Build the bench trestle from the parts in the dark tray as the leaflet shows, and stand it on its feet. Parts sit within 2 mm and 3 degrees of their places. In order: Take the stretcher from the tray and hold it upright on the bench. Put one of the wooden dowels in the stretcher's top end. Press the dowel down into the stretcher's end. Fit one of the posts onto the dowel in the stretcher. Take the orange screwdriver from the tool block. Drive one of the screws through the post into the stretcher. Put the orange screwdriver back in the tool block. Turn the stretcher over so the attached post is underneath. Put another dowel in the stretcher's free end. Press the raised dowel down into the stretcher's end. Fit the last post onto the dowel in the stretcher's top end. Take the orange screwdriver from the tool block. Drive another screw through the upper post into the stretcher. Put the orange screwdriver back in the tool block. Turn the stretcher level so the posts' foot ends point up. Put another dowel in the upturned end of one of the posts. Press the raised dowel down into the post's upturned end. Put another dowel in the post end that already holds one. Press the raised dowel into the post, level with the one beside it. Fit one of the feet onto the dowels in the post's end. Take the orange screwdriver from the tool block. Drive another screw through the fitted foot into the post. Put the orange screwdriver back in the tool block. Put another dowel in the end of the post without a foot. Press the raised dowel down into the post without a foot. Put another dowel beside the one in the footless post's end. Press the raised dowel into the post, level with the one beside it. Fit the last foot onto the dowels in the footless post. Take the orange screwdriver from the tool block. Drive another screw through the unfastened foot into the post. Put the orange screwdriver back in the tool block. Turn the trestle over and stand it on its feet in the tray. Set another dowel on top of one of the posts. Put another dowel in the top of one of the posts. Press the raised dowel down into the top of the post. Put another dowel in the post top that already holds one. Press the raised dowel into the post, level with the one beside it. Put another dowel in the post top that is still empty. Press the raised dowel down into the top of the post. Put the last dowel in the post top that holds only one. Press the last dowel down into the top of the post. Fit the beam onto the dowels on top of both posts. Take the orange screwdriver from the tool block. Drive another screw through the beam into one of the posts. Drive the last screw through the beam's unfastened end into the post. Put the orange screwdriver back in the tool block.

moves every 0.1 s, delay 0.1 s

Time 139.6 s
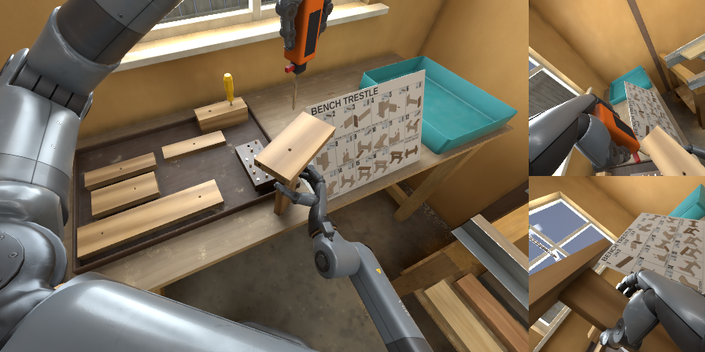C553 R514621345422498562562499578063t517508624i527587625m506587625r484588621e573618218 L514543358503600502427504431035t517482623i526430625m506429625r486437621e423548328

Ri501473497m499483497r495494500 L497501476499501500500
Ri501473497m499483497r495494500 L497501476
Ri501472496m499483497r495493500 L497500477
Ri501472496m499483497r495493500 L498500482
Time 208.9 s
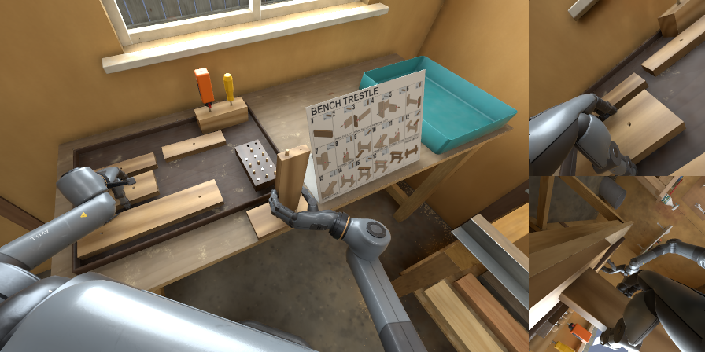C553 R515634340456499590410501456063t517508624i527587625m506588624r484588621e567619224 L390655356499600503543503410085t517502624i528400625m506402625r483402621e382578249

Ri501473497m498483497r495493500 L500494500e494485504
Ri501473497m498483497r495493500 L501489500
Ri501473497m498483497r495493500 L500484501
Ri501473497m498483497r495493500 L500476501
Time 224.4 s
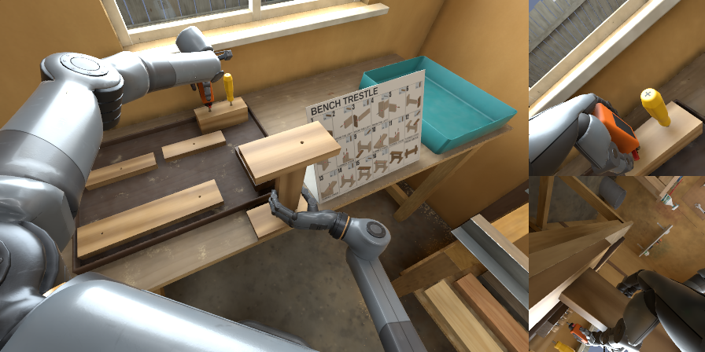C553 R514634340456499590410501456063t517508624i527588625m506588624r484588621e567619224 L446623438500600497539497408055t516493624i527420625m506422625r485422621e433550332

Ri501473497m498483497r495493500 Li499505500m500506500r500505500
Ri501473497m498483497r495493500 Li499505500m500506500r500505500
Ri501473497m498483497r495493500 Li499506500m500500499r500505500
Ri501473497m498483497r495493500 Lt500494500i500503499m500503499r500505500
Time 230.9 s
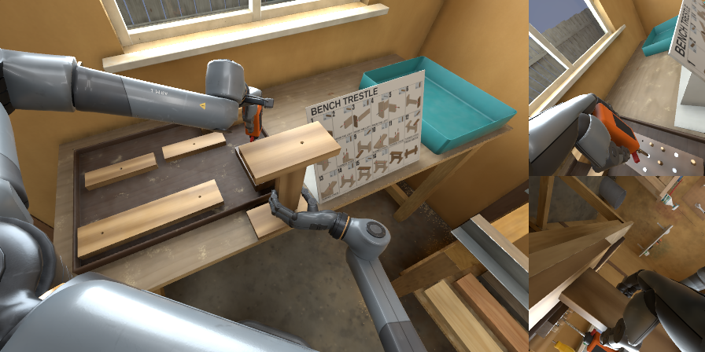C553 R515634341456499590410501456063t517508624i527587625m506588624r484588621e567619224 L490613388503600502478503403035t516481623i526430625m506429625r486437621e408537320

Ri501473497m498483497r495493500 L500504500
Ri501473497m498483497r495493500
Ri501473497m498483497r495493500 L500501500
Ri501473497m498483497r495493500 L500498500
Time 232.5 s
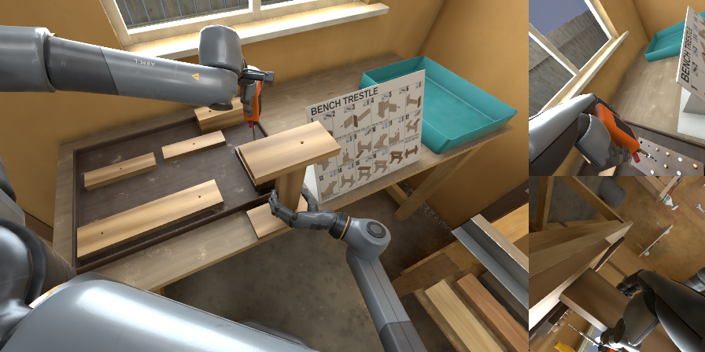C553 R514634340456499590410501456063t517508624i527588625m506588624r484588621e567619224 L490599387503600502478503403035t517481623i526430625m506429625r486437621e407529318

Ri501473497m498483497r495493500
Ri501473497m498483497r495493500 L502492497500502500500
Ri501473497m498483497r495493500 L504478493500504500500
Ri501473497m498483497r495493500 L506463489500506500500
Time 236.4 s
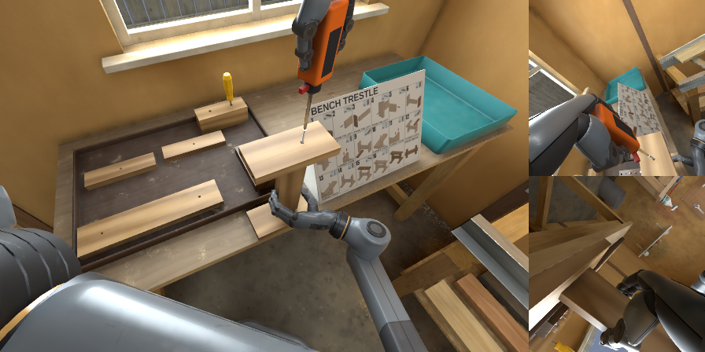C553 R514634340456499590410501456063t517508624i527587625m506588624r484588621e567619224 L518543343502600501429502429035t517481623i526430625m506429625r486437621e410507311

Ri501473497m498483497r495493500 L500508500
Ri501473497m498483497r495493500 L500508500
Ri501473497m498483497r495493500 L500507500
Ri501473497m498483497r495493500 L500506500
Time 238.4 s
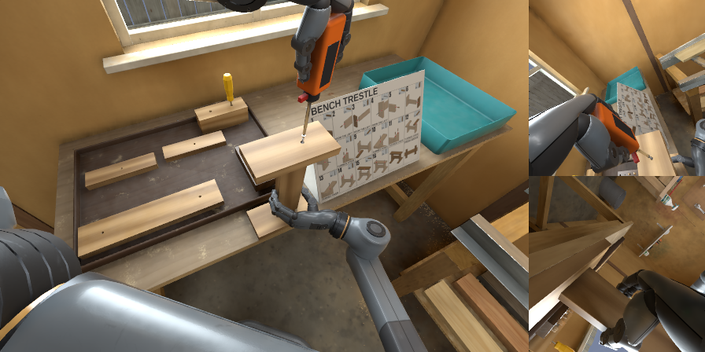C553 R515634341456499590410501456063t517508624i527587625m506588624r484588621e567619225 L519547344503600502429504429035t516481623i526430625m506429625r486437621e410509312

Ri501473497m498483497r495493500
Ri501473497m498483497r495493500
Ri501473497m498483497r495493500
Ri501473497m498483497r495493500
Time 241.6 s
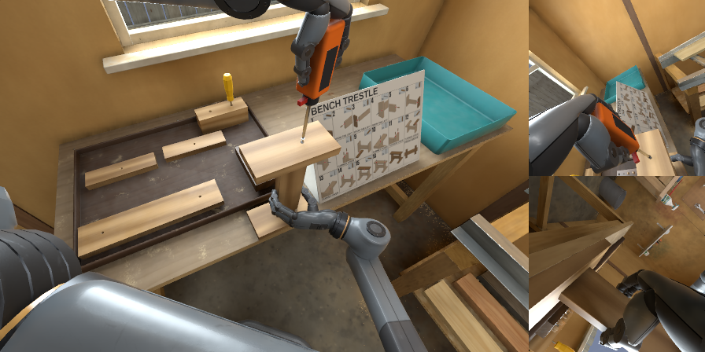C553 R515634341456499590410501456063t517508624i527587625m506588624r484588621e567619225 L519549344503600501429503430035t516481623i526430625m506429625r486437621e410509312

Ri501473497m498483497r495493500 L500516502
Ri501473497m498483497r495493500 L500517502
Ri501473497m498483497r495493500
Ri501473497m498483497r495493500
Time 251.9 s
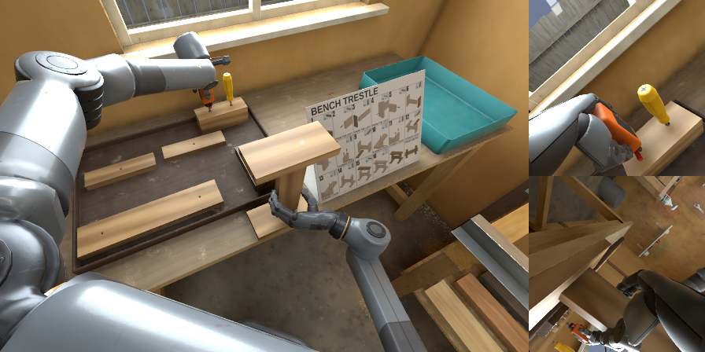C553 R515634340456499590410501456063t517508624i527587625m506588624r484588621e567619224 L446623437499600503534503406035t522482623i526429625m506431625r486437621e427549330

Ri501473497m498483497r495493500
Ri501473497m498483497r495493500
Ri501473497m498483497r495493500
Ri501473497m498483497r495493500
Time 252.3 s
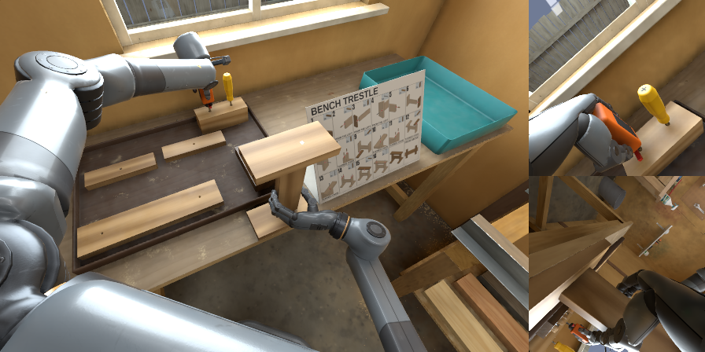C553 R514634340456499590410501456063t517508624i527587625m506588624r484588621e567619224 L446623437499600503534503406035t522482623i526429625m506431625r486437621e427549330

Ri501473497m498483497r495493500 L501500500
Ri501473497m498483497r495493500
Ri501473497m498483497r495493500
Ri501473497m498483497r495493500
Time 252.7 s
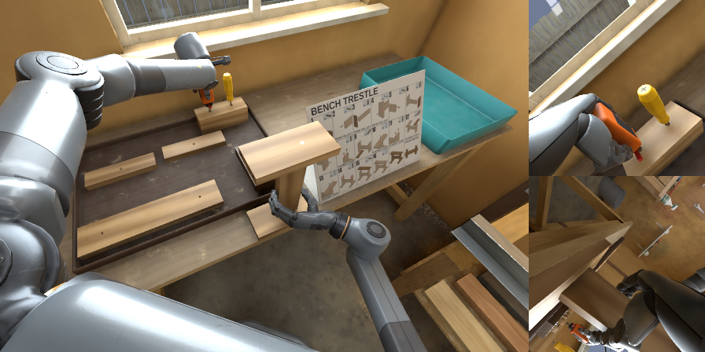C553 R515634340456499590410501456063t517508624i527587625m506588624r484588621e567619224 L446623437499600503534503406035t522482623i526429625m506431625r486437621e427549330

Ri501473497m498483497r495493500 L500498500
Ri501473497m497483497r495493500
Ri501473497m497483497r495493500
Ri501473497m497483497r495493500
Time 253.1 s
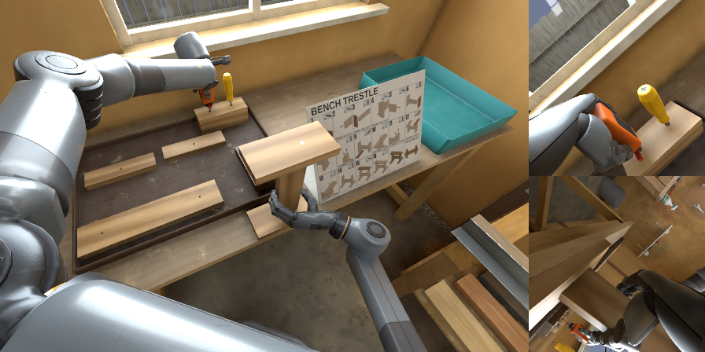C553 R515634340456499590410501456063t517508624i527587625m506588624r484588621e567619224 L446622437499600503534503406035t522482623i526429625m506431625r486437621e427549330

Ri501473497m497483497r495493500
Rt507548487i501473497m497483497r495493500
Ri501473497m497483497r495493500
Ri501473497m497483497r495493500
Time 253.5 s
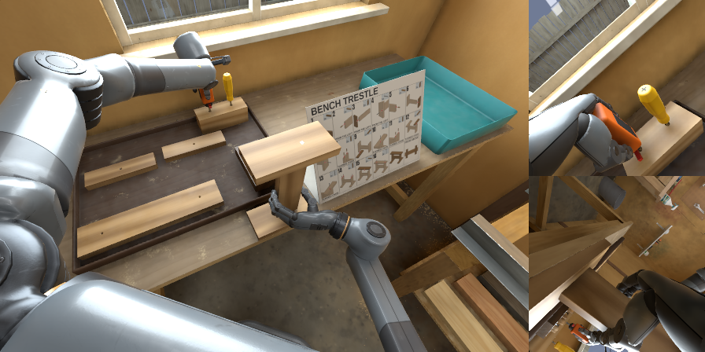C553 R515634340456499590410501456063t517508624i527587625m506588624r484588621e567619224 L446622437499600503534503406035t522482623i526429625m506431625r486437621e427549330

Rt506548487i501473497m497483497r495493500
R501501499i501473497m497483497r495493500 L500500500t503474494i498516496m500510497
R501496499i501473497m497483497r495493500 Lt500498500i500502500m500501500
R501493499500500500500i501473497m497483497r495493500e510498500 Lt500501500i500499500m500499500r500499500
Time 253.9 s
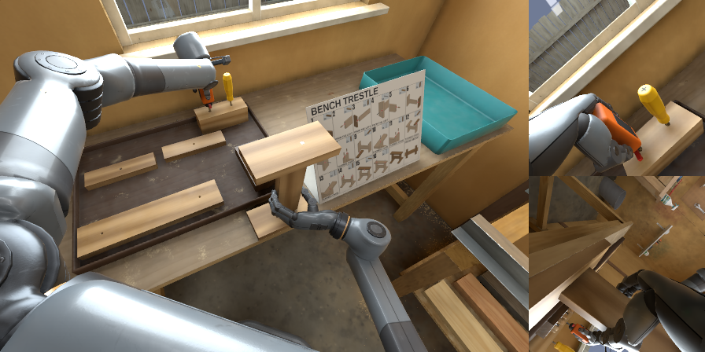C553 R515634340456499590410501456063t517508624i527588625m506588624r484588621e567619223 L446622437499600503534503406036t522482623i526429625m506431625r486437621e427549330

R501492499i501473497m498483497r495493500e525494503 L501500499t500501500i500499500m500498500r500498500
Ri501473496m498483497r495494500e536490507 Lt500501500i500498500r500497500
R500497500i501472496m498483497r495494500e537488509 Lt500502500i500498500m500498500r500497500
Ri501472496m498484497r495494500e535486511 Lt499505499i501493499m500492499r499488500
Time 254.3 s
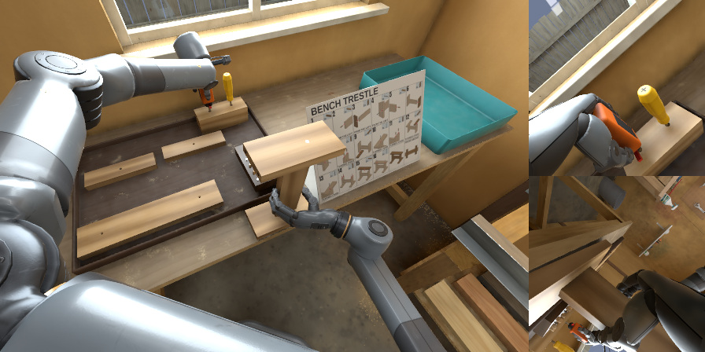C553 R515632340456499590410501456063t520508624i527588625m506587624r484586621e576617224 L446622437499600503534503406041t522485623i526426625m506428626r486435621e427549329

Rt501548486i501473496m498484497r495494500e533485512 Lt497508500i501488499m500489499r499484500
Ri501473496m498484497r495494500e530484513 Lt495506500i501489499m500492499
Rt501548487i501473497m498484498r496494500e527483513 Lt495503501i500496500
Ri501472497m498484498r496494500e525483514 Lt496500500i500502500
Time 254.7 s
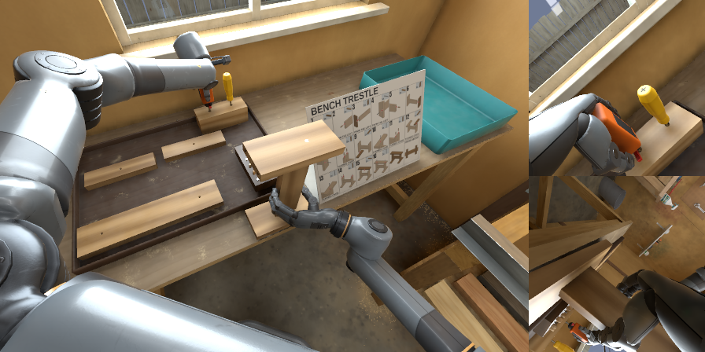C553 R515632340456499590410501456063t520508624i527588625m506587624r484586621e590611229 L446622437499600503534503406058t519492623i527416625m506419625r484420621e427549329

Rt500548487i501472497m498484498r496494500e523483514 Lt499498500
Ri501472497m498483497r496494500e520482514 Lt501493500m500501500r500503500
Ri501472497m498483497r496494500e518482515 Lt502487499i500504500m500503499r500504500
R500496499t500548487i501472497m498483497r496494500e517483514 L500499499t501486499i500505500m500504499
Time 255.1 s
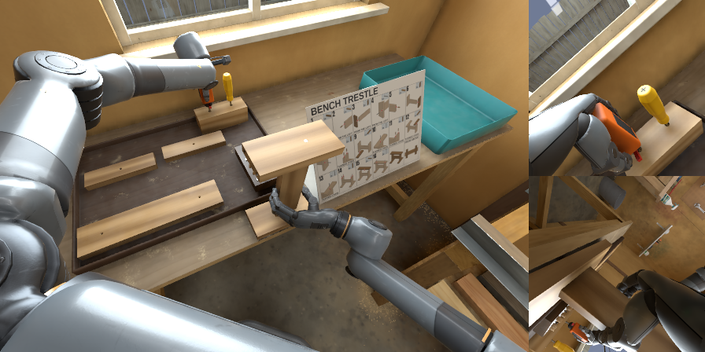C553 R515632340456499590410501456063t519508624i527588625m506587625r484587621e600604235 L446623437499600503534503406054t516488623i527418625m506418625r484420621e427549329

R500486499i501472497m498483497r496494500e514486508 L500494499t501495500i500502500m500501500r500499500
R499477499500500499500i501472497m498483497r496494500 L499486500t500506501i501495500m500494501r499493500
R495480497501500497500i501473497m498483497r496494500 L499473500t500512500i501491500m500491500r499490500
R491487495503500494500i501473497m498483497r496494500 L500464498t500512500m500493500
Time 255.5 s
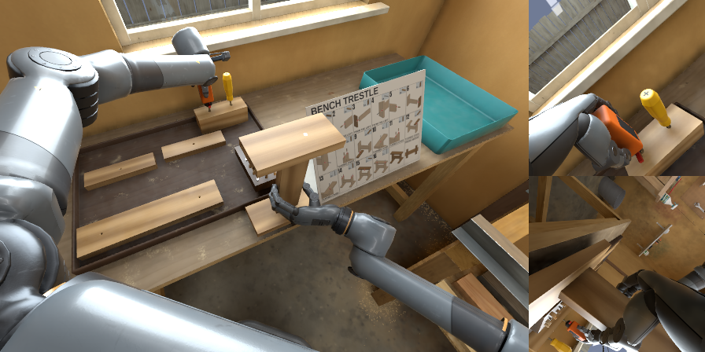C553 R514627340456499590410502456063t518508624i527588625m506587625r484587621e606597239 L446620437499600503534503406048t517484623i527419625m506419624r484419621e426547329

R485488493506499490500i501473497m498483497r496494500 L500458498t500507500
R481485491507499486500t501548487i501473497m498483497r496494500 L500457498
R477484490508500482500i501473497m498483497r496494500 L500461499e496479496
R477485489509500481500i501473497m498483497r496493500 L500471499e499485498
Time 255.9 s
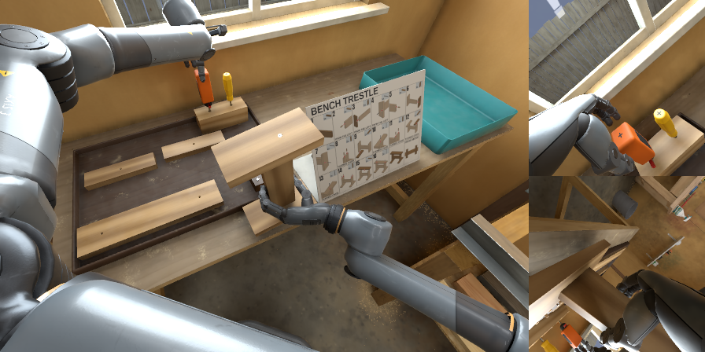C553 R508621337456499590413522457063t517508624i527588625m506588625r484588621e608595241 L446601437499600503534504406066t517495624i527412625m506412624r484412621e423540328

R478487490510500481500i501473497m498483497r496493500 L500484499
R480489491509500480500i501473497m498482497r496493500
R484491493509499480500i501473496m498482497r496493500
R487494495509499481500i501473496m498482497r495493500
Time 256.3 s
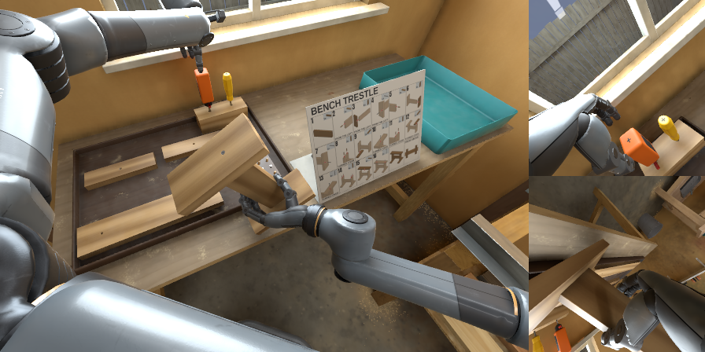C553 R499617333456499590422550462063t515508624i527588625m506588624r484589621e610587252 L446595437499600503534503406066t517495624i527412625m506412624r484412621e422536328

R491497496509500481500t505547487i501473497m498482497r495493500
R494499497509500481500i501473497m498482497r495492500
R497501499509500480500i501473497m498481497r495492500
R500504500508500480500i501473497m498481497r495492500
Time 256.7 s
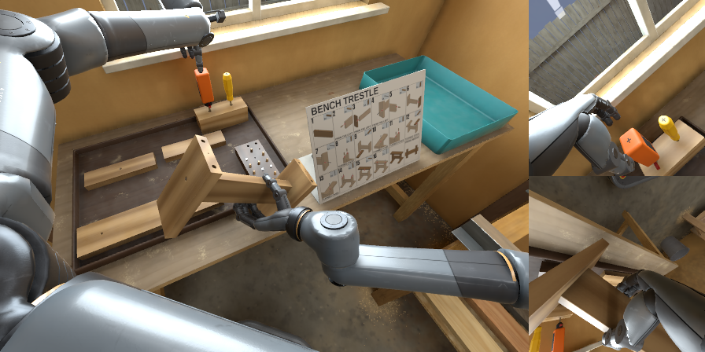C553 R495616331456499590445579473063t514509623i527588625m506589624r484590621e609575267 L446595437499600503534503406066t517495624i527412625m506412624r484412621e423536328

R504506502508500481500t507547487i501473497m498481497r495492500e490483521
R507509504509500481500i501473497m498481497r495492500e490489516 L500499499
R510510505509500481500i501473497m498481497r495492500e490490515
R512510505508500481500t508547487i501473497m498481497r495492500e490491513
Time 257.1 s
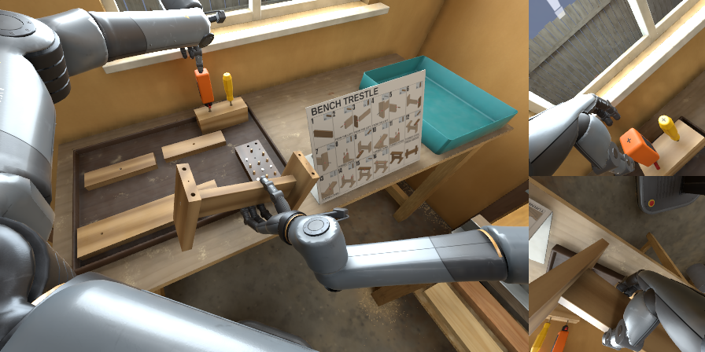C553 R497621333456500590472595486063t513509623i527588625m506589625r483591621e604568277 L446596437499600503534503406066t517495624i527412625m506412624r484412621e423536327

R511511505507500483500i501473497m498481497r495492500e491494511 L500499499
R510511505507501486500t509547487i501473497m498481497r495492500
R508511504505501490500i501473497m498481497r495492500
R506511502503500493500i501473497m498481497r495492500
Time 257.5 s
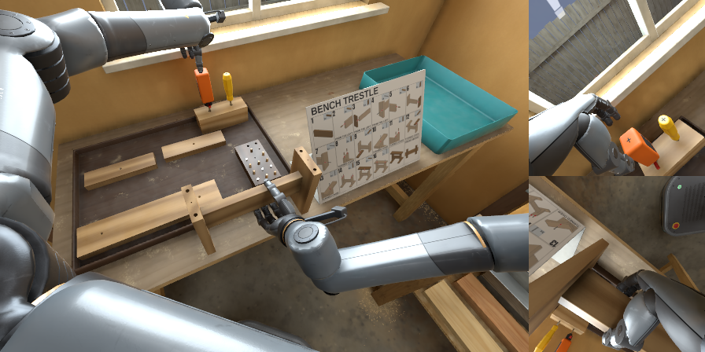C553 R502626335456501590497600498063t514509623i527588625m506589625r483591621e600565282 L446596437499600503534503406066t517495624i527412625m506412624r484412621e422536327

R504517500t509547487i501473497m498481497r495492500
R501520499i501472497m498481497r495492500
R500516499i501472497m497481497r495492500
R500508499i501472497m497481497r495492500
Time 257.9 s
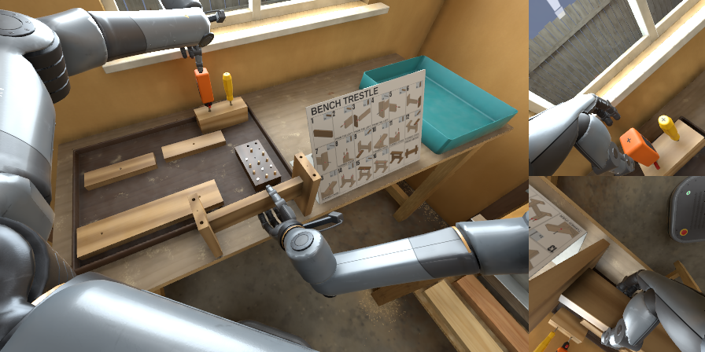C553 R503633336456501590502600500063t515509623i527588625m506589625r484590621e598569282 L446595437499600503534503406066t517495624i527412625m506412624r484412621e422536327

R500505499i501472497m498481497r495492500
R500506499i501472497m498482497r495492500
R500507499i501473497m498482497r495493500
R501508499i501473496m498483497r495493500
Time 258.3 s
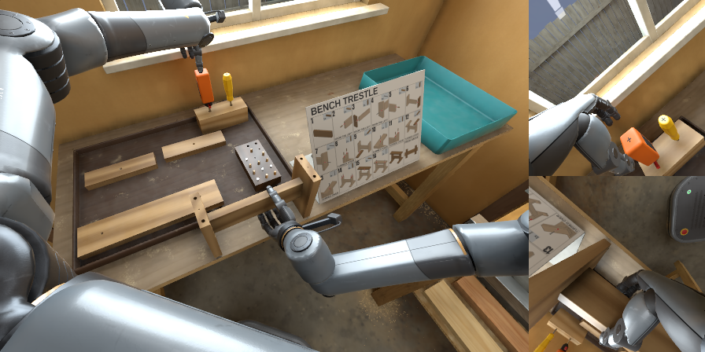C553 R503635337456501590501600500063t518507624i527587625m506587624r484587621e597571283 L446595437499600503534503406066t517495624i527412625m506412624r484412621e422536328

Ri501474496m498484497r495493500
Ri501475497m498485498r495494500
Ri501476497m498486498r496494500
Ri501476497m498486498r496494500
Ri501476497m498486498r496494500
Ri501476497m498486498r496494500
Ri501476497m498486498r496494500
Ri501476497m498486498r496494500 Lt500502500i500497501m500506499r500502500
Ri501476497m498486497r496494500 Lt500508500i501491501m500525489r502519495
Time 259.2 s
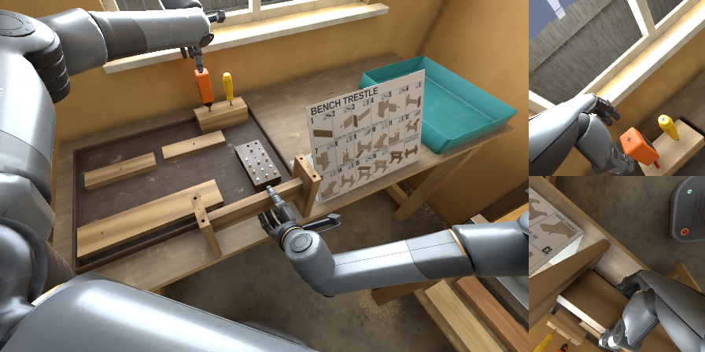C553 R503635337456501590501600500063t517505624i527585625m506585624r484585621e597571283 L446595437499600503534503406066t517495624i527412625m506413624r484412621e422536328

Rt505551487i501476497m498486497r496494500 Lt500514499i501486500m500538471r503539479
Ri501476497m498486498r496494500 Lt500515498i501487498m500534458r503543456
Ri501476497m498486498r496494500 Lr501526454
Ri501476497m498486498r496494500
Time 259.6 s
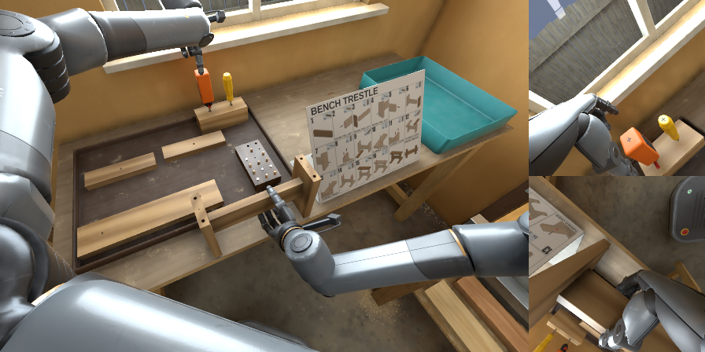C553 R503635337456501590501600500063t517505624i527585625m506585624r484585621e597571283 L446595437499600503534503406068t517510623i529397624m506454588r487457588e422536328

Ri501476497m498486498r495494500 Lm500502493r500501488
Ri501476497m498486498r495494500 Lm500500495r500500496
Ri501476497m498486497r495494500 Lm500500496
Ri501476497m498486497r495494500
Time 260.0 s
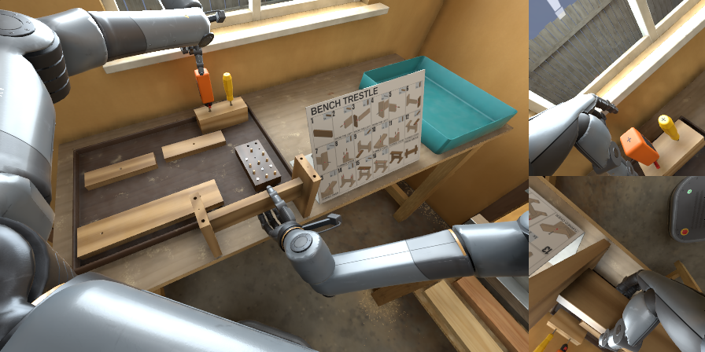C553 R503635337456501590501600500063t517505624i527585625m506585624r484585621e597571283 L446595437499600503534503406070t517512622i529395624m506456577r487460568e422536328

Ri501476497m498486497r495494500
Ri501476497m498486498r495494500 Lt500498501i500502501
Ri501476497m498486498r495494500 L503502499500502500500t500488502i499511502
Rt504551487i501476497m498486498r495494500 L508503497500504500500t500484500i498516500
Ri501476497m498486498r495494500 L513505495500506500500t500485497
Ri501476497m498486498r495494500 L516507493500508500500t500489491i499509492
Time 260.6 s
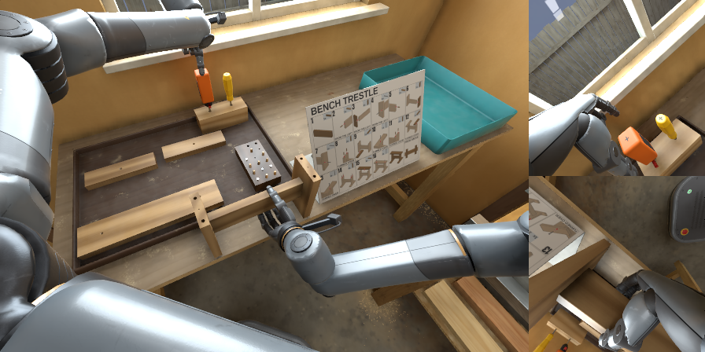C553 R503635337456501590501600500063t517505624i527585625m506585624r484585621e597571283 L448596436499600503531503405054t517502624i528406625m506456575r487459567e422536328

Ri501476497m498486497r495494500 L518508492500509500500t500488485i499510486
Ri501476497m498486497r495494500 L518507491499509500500t500489488i499511487
Ri501476497m498486497r495494500 L518508491499510500500t500490493i499510492
Ri501476497m498486498r495494500 L518508491500510500500t500490498i499511497
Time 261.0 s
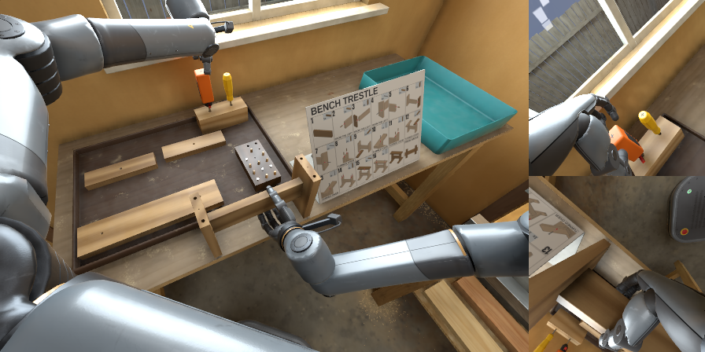C553 R503635337456501590501600500063t517505624i527585625m506585624r484585621e597571283 L454598433499600503520503402033t517487612i527419614m506456575r487459567e420536327

Ri501476497m498486498r495494500 L517509491500509500500t500488499i499510499
Ri501476497m498486498r495494500 L517510491499509500500t501494500i500503500
Ri501476497m498486497r495494500 L516512490499509500500t501496498i500506497m500500498r500500499e498500499
Ri501476497m498486497r495494500 L515512490500510500500t500505500i500503500m500500499r500501500e497498498
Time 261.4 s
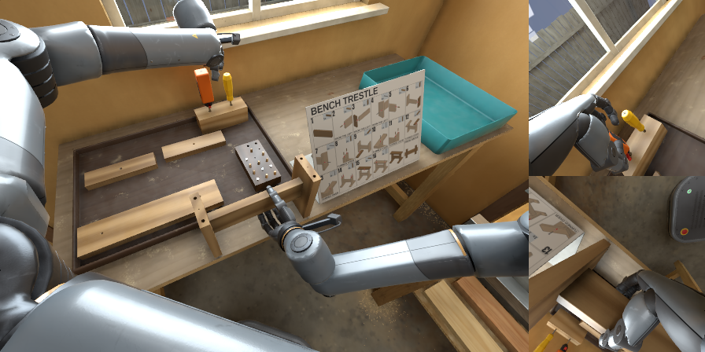C553 R503635337456501590501600500063t517505624i527585625m506585624r484585621e597571283 L463602429499600503505503400012t517473608i526432609m506456575r487459567e418537326

Ri501476497m498486497r495494500 L513512489500510500500t500501500i500504500
Ri501477497m498486498r495494500 L512513489499509500500t500499500m500500501r500500501
Ri501477497m498486498r496494500 L512514490499509500500t500496500
Ri501477497m498486498r495494500 L512515489499509500500t500498499i500503499
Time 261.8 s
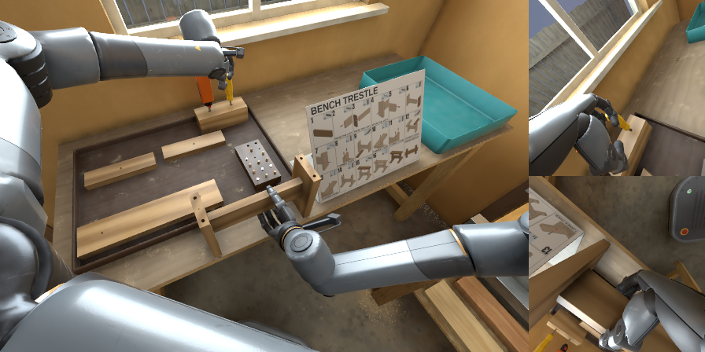C553 R503635337456501590501600500063t517505624i527585625m506585624r484585621e597571283 L469607424499600502490502401011t517474607i526436609m506456574r487460567e417537326

Ri501476497m498486497r495494500 L511515489500509500500t501489496i499511495m500500498r500500497
Ri501477497m498486497r495494500 L510515489500509499500t500499500i500500501m500500501r500500499
Ri501477497m498486498r495494500 L509516488499509500500t500496499i500502499m500500499r500500499
Ri501477497m498486498r495494500 L509516488499510500500t499504502i500494503m500500501r500500501
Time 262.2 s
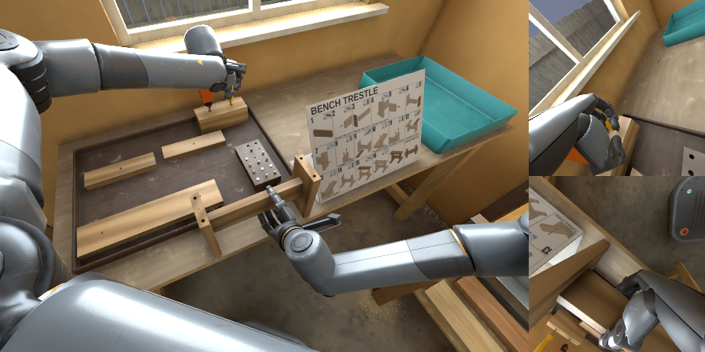C553 R503635337456501590501600500063t517505624i527585625m506585624r484585621e597571283 L473612419499600502478502402001t518468605i525443606m506456574r487460566e415539325

Ri501477497m498486498r496494500 L509516489500510500500r500500501
Ri501476497m498486497r495494500 L508517489500509500500
Ri501476497m498486497r495494500 L507517489500509500500t500501501
Ri501477497m498486497r496494500 L507517488499509500500
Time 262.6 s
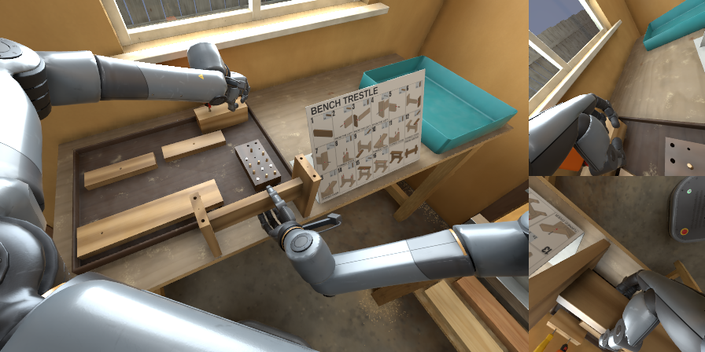C553 R503635337456501590501600500063t517505624i527585625m506585624r484585621e597571283 L478620413499600502463501407007t517470607i525437609m506456575r487460566e414541325

Ri501477497m498486498r496494500 L506518488499509500500
Ri501477497m498486498r496494500 L506517488500510500500
Ri501476497m498486498r496494500 L506517489500510500500
Ri501476497m498486498r496494500 L506517489499509500500e502502501
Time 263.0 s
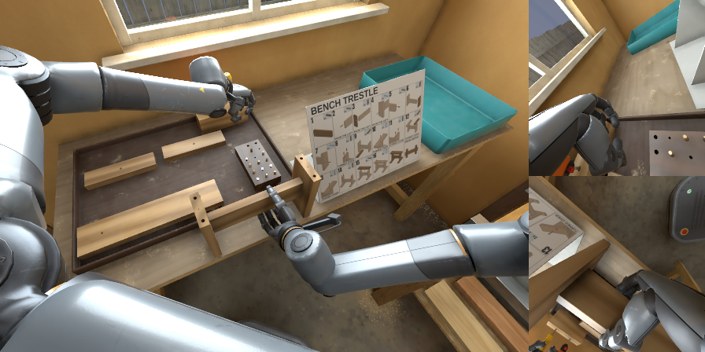C553 R503635337456501590501600500063t517505624i527585625m506585624r484585621e597571283 L480627408500600501450501413007t517471608i525437609m506456575r487460567e414544324

Ri501476497m498486497r496494500 L505518488499509500500e502501501
Ri501476497m498486497r496494500 L505517489500509500500
Ri501476497m498486497r496494500 L505518488500509500500
Ri501477497m498486498r496494500 L505518488500509500500
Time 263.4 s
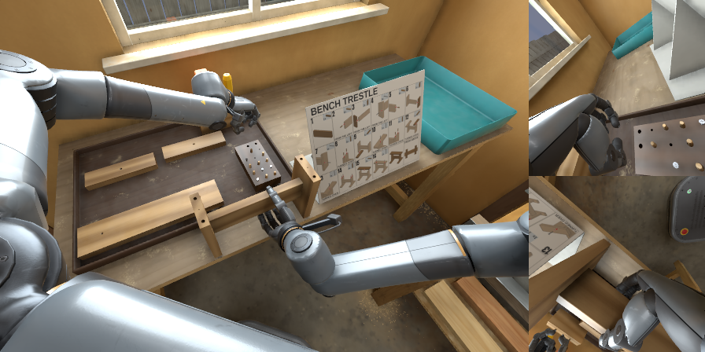C553 R503636337456501590501600500063t517505624i527585625m506585624r484585621e597571282 L482634403499600501440500420007t517471608i525437609m506456575r487460567e414546325

Ri501477497m498486498r496494500 L505518488499509500500
Ri501476497m498486498r496494500 L505518489499509500500
Ri501476497m498486497r496494500 L504514491500508500500
Ri501476497m498486497r496494500 L502510493500505500500
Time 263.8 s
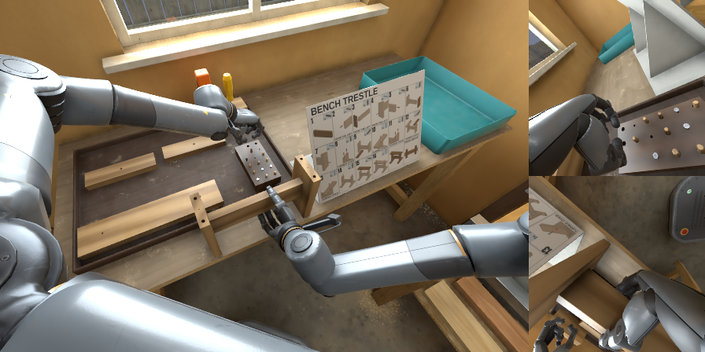C553 R503636337456501590501600500063t517505624i527585625m506585624r484585621e597571282 L485643397500600500428500430007t517471608i525437609m506456575r487460567e416548325

Ri501477497m498486498r496494500 L501506496500503500500
Ri501477497m498486498r496494500 L501504498
Ri501476497m498486498r496494500
Ri501476497m498486497r496494500
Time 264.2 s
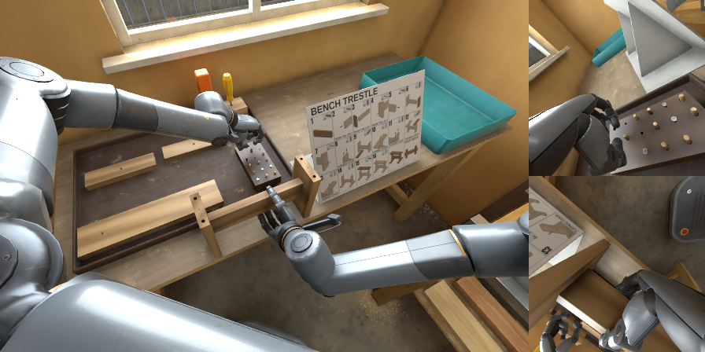C553 R503636337456501590501600500063t517505624i527585625m506585624r484585621e597571282 L486646395500600501425500434007t517471608i525437609m506456575r487460567e416549325

Ri501476497m498486497r496494500
Ri501476497m498486498r496494500
Ri501476497m498486498r496494500
Ri501476497m498486498r496494500
Ri501476497m498486497r496494500
Ri501476497m498486497r496494500 L500502501
Ri501476497m498486498r496494500 L501505500499501499500
Ri501476497m498486498r496494500 L501508500
Ri501476497m498486498r496494500 L500509501
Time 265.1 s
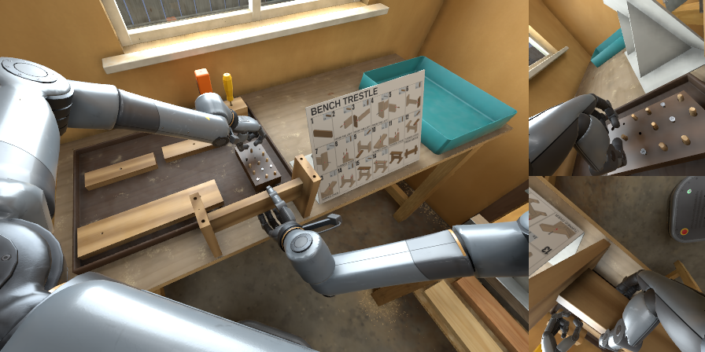C553 R503636337456501590501600500063t517505624i527585625m506585624r484585621e597571282 L486647395501600500424500435007t517471608i525437609m506456575r487460567e417549326

Ri501476497m498486497r496494500 L499510501
Ri501476497m498486497r496494500 L500510501
Ri501476497m498486498r496494500 L500509500
Ri501476497m498486498r496494500 L500508500
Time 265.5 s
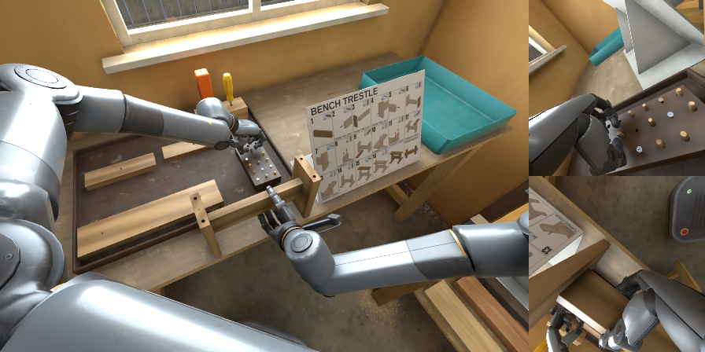C553 R503636337456501590501600500063t517505624i527585625m506585624r484585621e597571282 L486651395500600500424500435007t517471608i525437609m506456575r487460567e418551326

Ri501477497m498486498r496494500 L500505501
Ri501476497m498486497r496494500
Ri501476497m498486497r496494500
Ri501476497m498486498r496494500 Lt500496500i500503500
Ri501476497m498486498r496494500 Lt500494500i499505500
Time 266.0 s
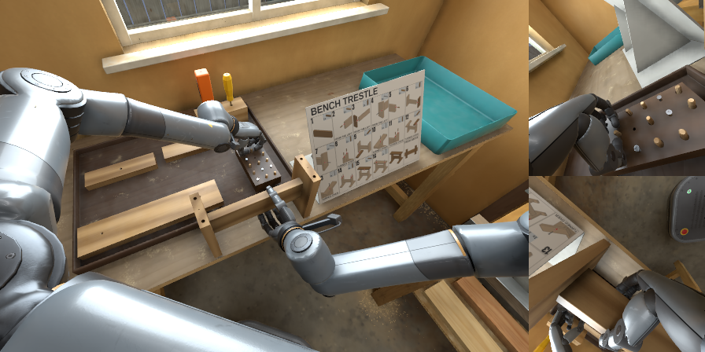C553 R503636337456501590501600500063t517505624i527585625m506585624r484585621e597571282 L486653395501600500424500435007t517471608i525437609m506456575r487460567e418553326

Ri501476497m498486498r496494500 Lt500495500i499505500
Ri501476497m498486497r496494500 Li499505500
Ri501476497m498486497r496494500 Lt500498500i499505500
Ri501476497m498486498r496494500 Lt500498500i499505500
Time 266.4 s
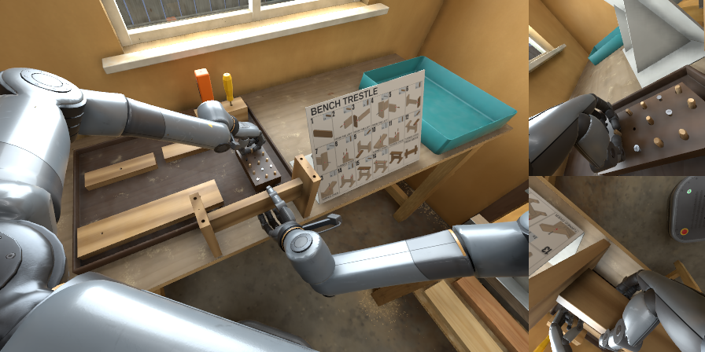C553 R503636337456501590501600500063t517505624i527585625m506585624r484585621e597571282 L486653395501600500424500435000t517465608i525443609m506456575r487460567e418553326

Ri501476497m498486498r496494500 Lt500501499i500501499
Ri501476497m498486498r496494500 Lt501498498i500502498m500500499r500500499
Ri501476497m498486497r496494500 Lt501495497i500504497m500500497r500500497
Ri501476497m498486497r496494500 Li500505497
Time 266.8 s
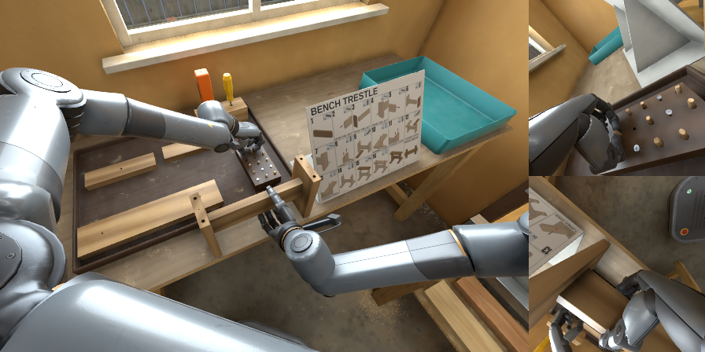C553 R503636337456501590501600500063t517505624i527585625m506585624r484585621e597571282 L486653395500600500424500435000t517465607i525445609m506456574r487460566e418553326

Rt504551487i501476497m498486498r496494500 Lt501494498i500506497m500500497r500500497
Ri501476497m498486498r496494500 Lm500500497r500500497
Ri501476497m498486498r496494500 Lm500500497r500500497
Ri501476497m498486497r496494500 Lm500500497r500500497
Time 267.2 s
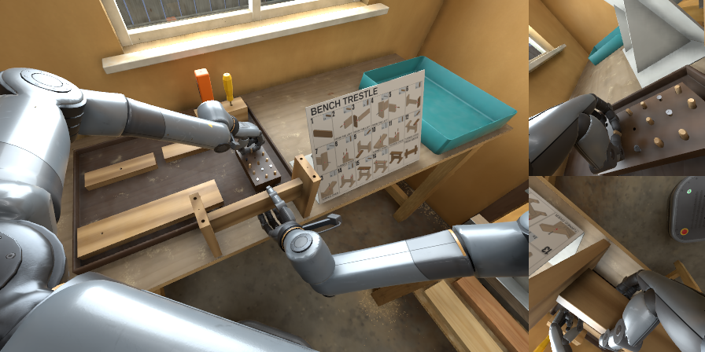C553 R503636337456501590501600500063t517505624i527585625m506585624r484585621e597571282 L486653395501600500424500435000t517464607i525446609m506456570r487460562e418553326

Ri501476497m498486497r496494500 Lm500500497r500500497
Ri501476497m498486497r496494500
Ri501476497m498486498r496494500 L499498500m500500497r500499498
Ri501477497m498486498r496494500 L499495500
